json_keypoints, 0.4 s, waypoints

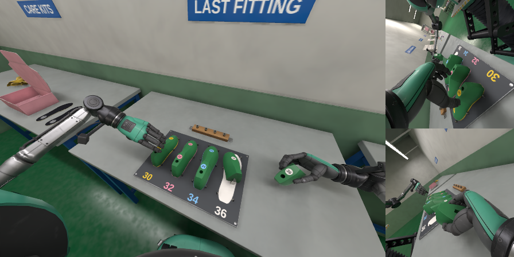R 391 -265 938, -48 85 -23, 85 51 13, 37, tips 12 17 124, 21 68 125, 4 70 125, -12 70 122, -28 70 109. L 390 234 970, 27 -35 -90, 40 89 -22, 70, tips 15 -4 125, 21 -89 126, 4 -89 125, -12 -90 122, -27 -91 108. Base. Camera 115 16 1357, 71 15 -69, 19 -98 -1
{"right": {"points": [447.7, -367.2, 966.4, 366.2, -280.1, 934.8, 414.8, -250.8, 942.1], "thumb": [11.9, 16.6, 124.2], "index": [21.2, 68.3, 125.2], "middle": [3.6, 69.5, 125.2], "ring": [-11.8, 70.3, 122.0], "little": [-27.8, 69.8, 109.3]}, "left": {"points": [356.9, 275.5, 1077.9, 407.8, 274.2, 960.2, 371.5, 193.9, 980.0], "thumb": [15.3, -3.8, 124.7], "index": [21.3, -89.1, 125.6], "middle": [4.0, -89.1, 125.3], "ring": [-12.5, -89.6, 121.9], "little": [-27.5, -91.4, 108.4]}, "base": [0.0, 0.0, 0.000]}

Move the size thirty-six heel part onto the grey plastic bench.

{"right": {"points": [447.9, -367.4, 952.3, 372.7, -276.6, 921.5, 408.8, -254.8, 927.0], "thumb": [10.8, 36.0, 120.7], "index": [21.3, 62.4, 124.1], "middle": [3.7, 64.0, 123.7], "ring": [-11.8, 66.3, 121.0], "little": [-26.8, 67.7, 108.2]}, "left": {"points": [356.8, 275.7, 1077.8, 407.8, 274.4, 960.2, 371.4, 194.0, 980.0], "thumb": [15.3, -3.9, 124.7], "index": [21.3, -89.3, 125.6], "middle": [4.0, -89.3, 125.3], "ring": [-12.5, -89.8, 121.9], "little": [-27.4, -91.4, 108.3]}}
